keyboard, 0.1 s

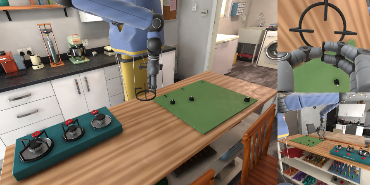R 54 410 816, -6 100 7, -1 -7 100, 0, tips 0 -13 158, 15 9 160, -15 8 159. Base. Camera 584, -3 47 88, 100 7 0

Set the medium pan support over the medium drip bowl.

> a20 s12 e1
